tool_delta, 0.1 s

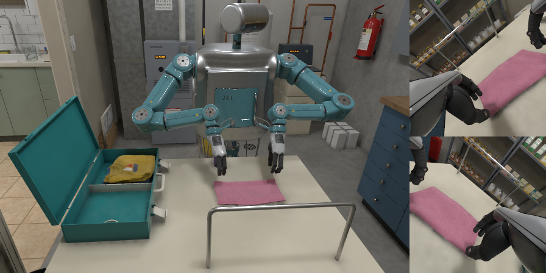R 73 599 914, 9 100 1, 8 0 -100, 35, tips 15 22 125, 21 71 125, 4 72 125. L 279 599 932, -9 100 -1, -8 0 100, 34, tips 15 -22 124, 21 -71 126, 4 -71 125. Base. Camera 1477, 1 45 89, 100 -1 0

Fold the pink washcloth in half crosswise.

R501500500500499498501t500500500i500502500m500501501 L500498500500500502503t500502500i500498500m500498500 B500500500
